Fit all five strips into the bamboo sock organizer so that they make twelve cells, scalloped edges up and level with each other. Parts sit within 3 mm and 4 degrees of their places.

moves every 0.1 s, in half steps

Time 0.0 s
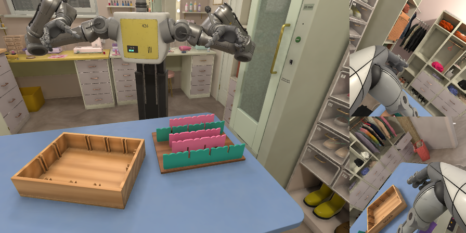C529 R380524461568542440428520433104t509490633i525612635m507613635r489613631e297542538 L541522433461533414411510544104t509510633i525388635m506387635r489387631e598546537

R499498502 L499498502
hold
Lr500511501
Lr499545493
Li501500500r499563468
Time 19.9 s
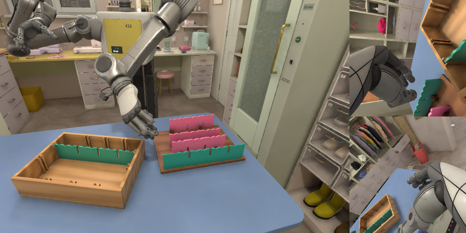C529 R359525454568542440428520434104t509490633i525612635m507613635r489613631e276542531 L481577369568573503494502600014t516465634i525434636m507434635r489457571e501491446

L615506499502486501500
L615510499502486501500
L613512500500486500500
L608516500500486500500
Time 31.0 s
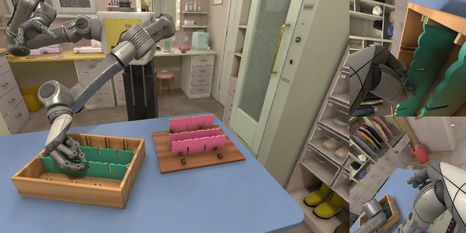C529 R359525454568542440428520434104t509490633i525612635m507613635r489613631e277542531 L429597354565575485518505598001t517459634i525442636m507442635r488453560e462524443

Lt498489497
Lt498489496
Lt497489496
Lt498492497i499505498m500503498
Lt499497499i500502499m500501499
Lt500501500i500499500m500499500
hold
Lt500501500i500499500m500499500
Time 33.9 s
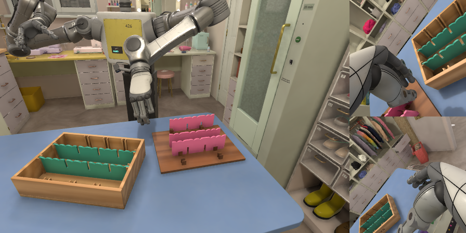C529 R359525454568542440428520433104t509490633i525612635m507613635r489613631e276542531 L475576389517598497495504600013t516464634i525435636m507435636r489456571e533494458

L599502571502486534500
L596506572501486536500
L596508572499486535500
L598510573499486535500
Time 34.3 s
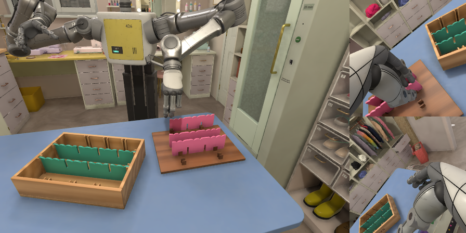C529 R359525454568542440428520433104t509490633i525612635m507613635r489613631e276542531 L491577401496600497486502599013t516464634i525435636m507435636r489456571e558496479

L596512572497488534500
L595516571497488534500
L591520570496488531500
L579526562498490523500
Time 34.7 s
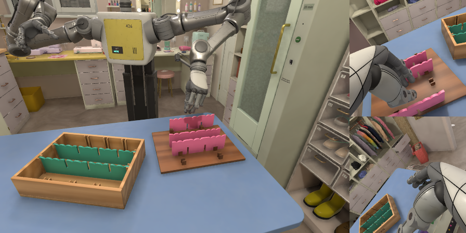C529 R360524454568542440428520433104t509490633i525612635m507613635r489613631e277542531 L512581417471595492476500597013t516464634i525435636m507435636r489456571e572497506

L562528551498494514500
L540526532499498506500
L519522516
L506512507
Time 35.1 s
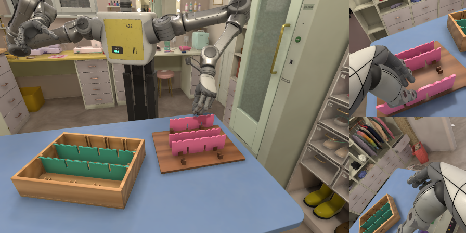C529 R360525454568542440428520434104t509490633i525612635m507613635r489613631e277542531 L519586423467594491474500597013t516464634i525435636m507435636r489456571e575496515

hold
hold
hold
hold
hold
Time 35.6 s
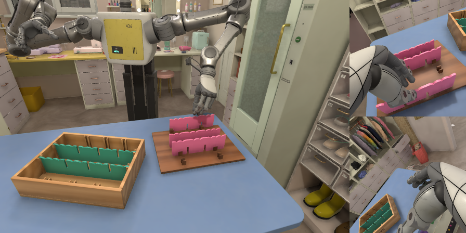C529 R360525454568542440428520434104t509490633i525612635m507613635r489613631e277542531 L520586423467594491474500597013t516464634i525435636m507435636r489456571e575496516

L496498498
hold
hold
hold
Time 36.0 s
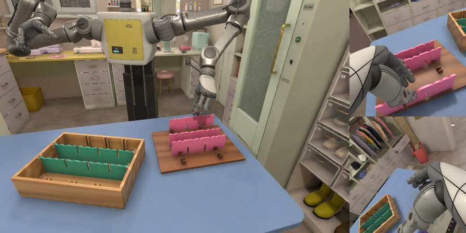C529 R360525454568542440428520434104t509490633i525612635m507613635r489613631e277542531 L519586423467594492474500597013t516464634i525435636m507435636r489456571e575496515

L497512501
L497526501
L497534501
L499532502
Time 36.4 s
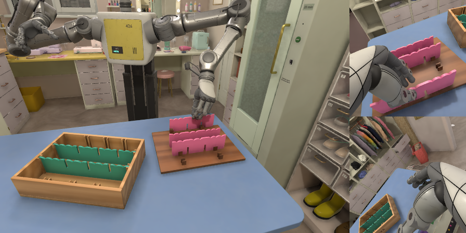C529 R360525454568542440428520434104t509490633i525612635m507613635r489613631e277542531 L519592422467594492474500597013t516464634i525435636m507435636r489456571e575498513

L500526504e496508480
L498518504
hold
L501502503
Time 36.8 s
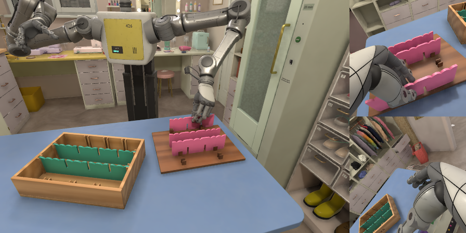C529 R360525454568542440428520434104t509490633i525612635m507613635r489613631e277542531 L519595423467594491474500597013t516464634i525435636m507435636r489456571e574499510

hold
hold
L499498502t500498500i500503500m500502500
Lt501495500i500506500m500506500
Li500507499
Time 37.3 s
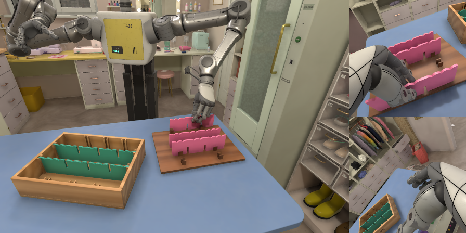C529 R360525454568542440428520434104t509490633i525612635m507613635r489613631e277542531 L519595423467594491474500597011t516463634i525436636m507436636r489456571e574499510

Lt501496500i500507499m500506499
Lt501496500i500505499m500506499
Lt500497499i500501499m500501499
Lt501492497i499502499m500502499r500500498
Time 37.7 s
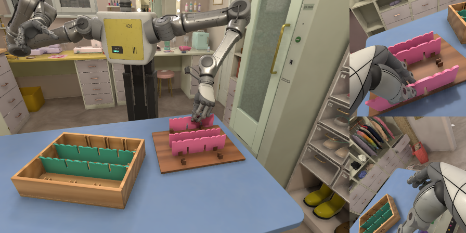C529 R360524454568542440428520434104t509490633i525612635m507613635r489613631e277542531 L519595423467594491474500597002t517461635i526442635m507442636r489456571e574499510

Lt501488495i499504498m500503497r500500497
L499496502t501489496m500505497r500500497
L499484502t501490497i498507498r500500497
L499468502t501490497i498506498r500500497
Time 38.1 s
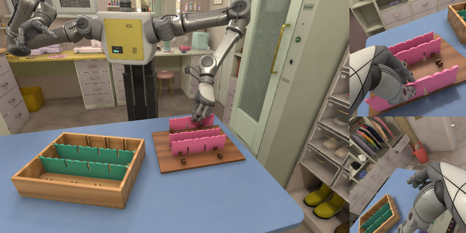C529 R360525454568542440428520434104t509490633i525612635m507613635r489613631e277542531 L519595423467594492474500597001t517458634i526442635m507441635r489456568e574499511

L499450502t501490497m499505498r500500497
L498436504t501490497r500499497
L499426502
L499426502t501490497r500499497
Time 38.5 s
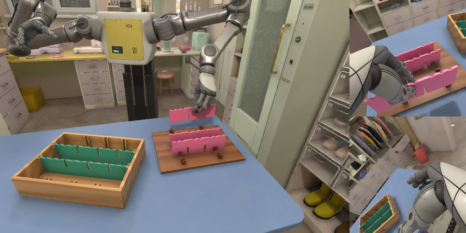C529 R360524454568542440428520434104t509490633i525612635m507613635r489613631e277542531 L519582423467594491474500597001t517459634i525442635m507442635r489456564e575494516

L499442502t501490497r500499497
L499464502t501490497
L499484502t501490496r500499499
Lt501490496r500499499
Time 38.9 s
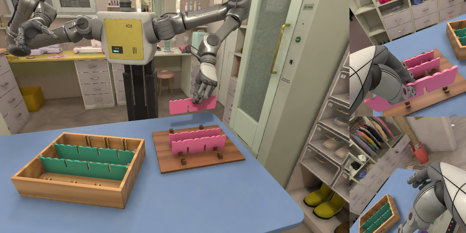C529 R360525454568542440428520434104t509490633i525612635m507613635r489613631e277542531 L519574423467594492474500597001t517459634i525442635m507442635r489454561e575492520

Lt501490497
Lt500490497
L497498501t500490497
L487494490500498500500t500490497
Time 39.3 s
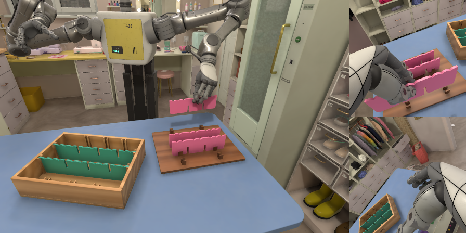C529 R360524454568542440428520434104t509490633i525612635m507613635r489613631e277542531 L519574423467594491474500597001t517459634i525442635m507442635r489454560e575492520

L472490476498494499500t500490497
L452488457497484501500t500489497
L436488443497472501500t500489497
L430488438498466499500t500490497
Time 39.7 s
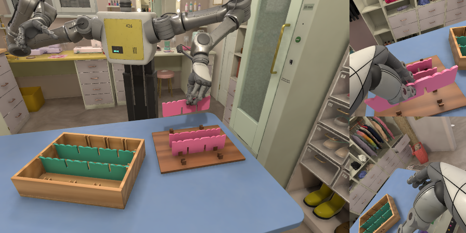C529 R360524454567542440428520434104t509490633i525612635m507613635r489613631e277542531 L510572414468594487464500593001t517459634i525442635m507442635r489454560e572495508

L431490441498462499500t500490496e456514386
L431492441497460501500t500490496e445512383
L431492441496460498500t500490496
L431494441496460498500t500490497
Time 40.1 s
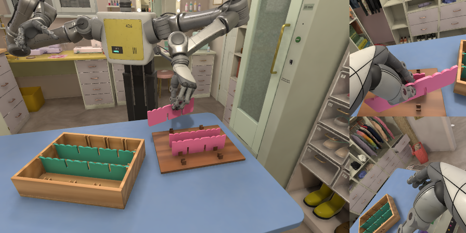C529 R360525454568542440428520434104t509490633i525612635m507613635r489613631e277542531 L496571401473593478439501580001t517459634i525442635m507442635r489454560e562497485

L431496441496460498500t500490497
L431498441496462498500t500490497
L431498441498462499500t500490497e398510403
L431502441498460499500t500490497
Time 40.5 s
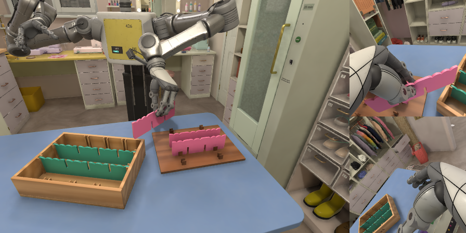C529 R359525454567542440428520434104t509490633i525612635m507613635r489613631e277542531 L482571387480593470420503560001t517459634i525442635m507442635r489454560e544501464

L431500441496460498500t500490497
L431504441497460496500t500490497m500504499
L432504439497462496500t500490497
L432508439496462498500t500490496e367524444
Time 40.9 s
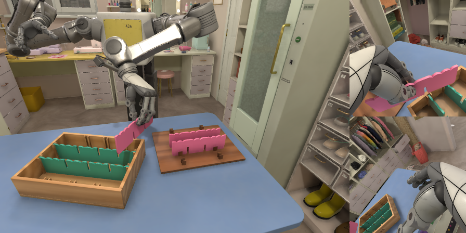C529 R359525454567542440428520434104t509490633i525612635m507613635r489613631e277542531 L468572374492593464406505534001t517459634i525442635m507442636r489454560e520505448

L433512440496462498500t500490497m499504498
L438516444498470499500t500490497
L445520452498480499500t500490497
L465518466498488499500t500490496
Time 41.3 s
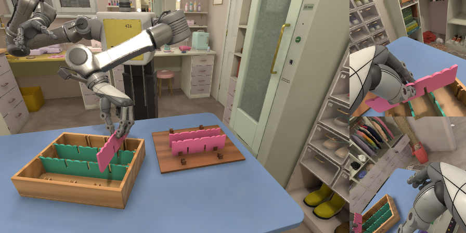C529 R359525454568542440428520434104t509490633i525612635m507613635r489613631e276542531 L454575362500593463401506513001t517459634i525442635m506442635r489454560e494511441

L484514482t500490496
L497506492t499490497
Lt499490497
Lt499490497
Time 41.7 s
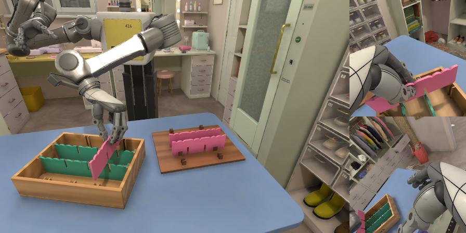C529 R359525454568542440428520434104t509490633i525612635m507613635r489613631e277542531 L452577359502593462401506511001t517459634i525442635m506442635r489454560e488514441

L503500504t499490496
Lt499490497
L505506503501502498500t499490497
L505512503501504498500t499490497
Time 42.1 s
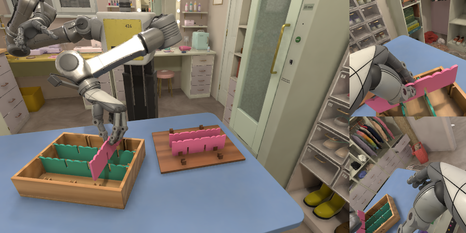C529 R359525454568542440428520434104t509490633i525612635m507613635r489613631e276542531 L452578359502593463401506511001t517459634i525442635m506442635r489454560e489514441

L504518502501504498500t499490496
L504518502t499490496
L501520503t499490497
L501522503t499490497
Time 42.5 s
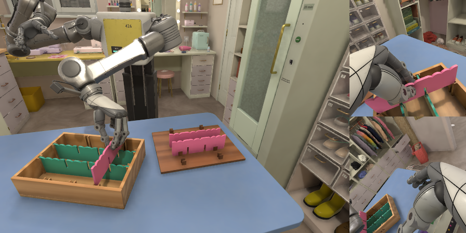C529 R359525454568542440428520434104t509490633i525612635m507613635r489613631e276542531 L452582359502593463401507513001t517459634i525442635m506442635r489454560e488517441

L503514504t499490497
Lt499490497
L504500502t499490497
Lt499490496
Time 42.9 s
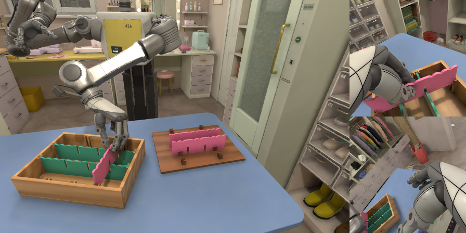C529 R359525454568542440428520434104t509490633i525612635m507613635r489613631e276542531 L452585359502593463401507513001t517459634i525442635m506442635r489454560e488518441

Lt499490496
L504506502t498490496e488504497
L502520501498500499500t498490497e485510499
L501530503t498490497
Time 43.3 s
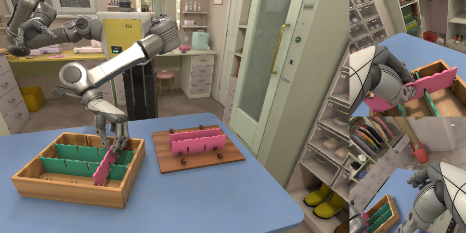C529 R359525454568542440428520434104t509490633i525612635m507613635r489613631e276542531 L452586359502593463401508513001t517459634i525442635m506442635r489454560e487519441

L501534503t498490497
L504534502t498490497
L504532502t498490497
L503526504t498490497
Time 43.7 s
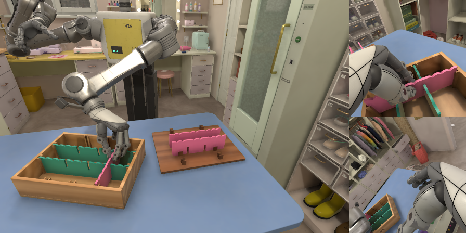C529 R359525454568542440428520434104t509490633i525612635m507613635r489613631e277542531 L452593359503593462401508513001t517459634i525442635m506442635r489454560e486523441

L503518504500500500500t498490497
L503510504t498490497
Lt498490497
Lt498490497
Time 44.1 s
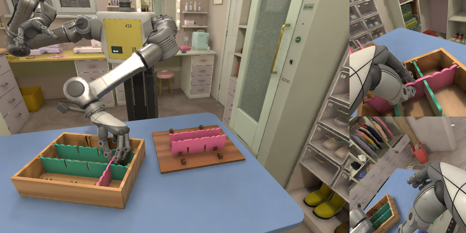C529 R359525454568542440428520434104t509490633i525612635m507613635r489613631e277542531 L452596359503593462401508513001t517459634i525442635m506442635r489454560e486525441

Lt498490497
Lt498491497i499505498
Lt499496498i500502499m500501499
Lt500501500i500499500m500499500
hold
L502500501t500501500m500499500
Li500499500m500499500
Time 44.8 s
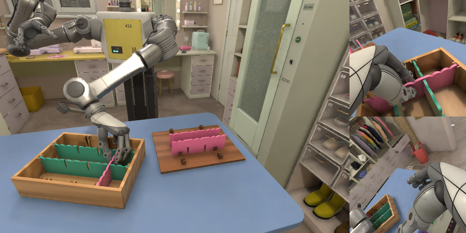C529 R359525454568542440428520434104t509490633i525612635m507613635r489613631e277542531 L452596359503593463401508513004t517461634i525440636m506441635r489454560e486525441

Lt500502500i500498500m500498500
Lt499505500i500494500m500494500r500501502
Lr500501505
Lt500502500r500501506
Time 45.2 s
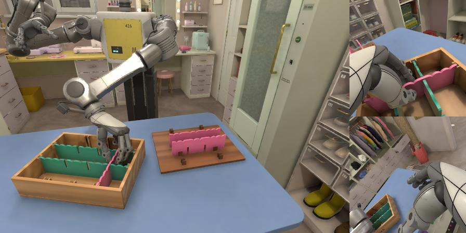C529 R359525454568542440428520434104t509490633i525612635m507613635r489613631e277542531 L452596359503593463401508513014t516465634i525435635m506435635r489455564e486525441

Lr500501506
L503490504r500501505
L503478504r500501505
L504456502r500501503
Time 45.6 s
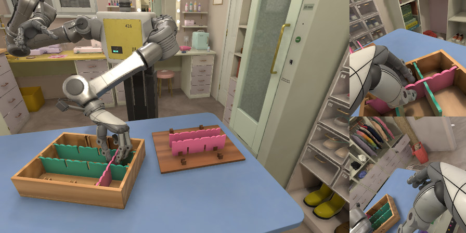C529 R359525454568542440428520434104t509490633i525612635m507613635r489613631e277542531 L452594359503593462401508513014t516465634i525434636m506435635r489456570e486524441

L504434502e504464497
L524426509507508499500e533446500
L553434519516520499500e572444507
L579452524524532496500e592446515
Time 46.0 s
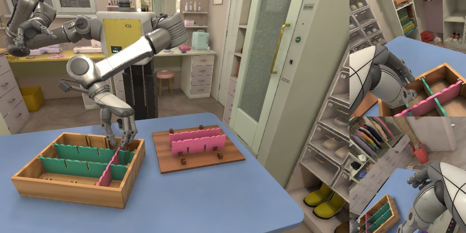C529 R359525454568542440428520433104t509490633i525612635m507613635r489613631e277542531 L459580362500595469403508523014t516465634i525434636m506435635r489457571e495514441

L586468525529540494500
L585482527533544491500
L581484525534544489500
L582492528531544486500
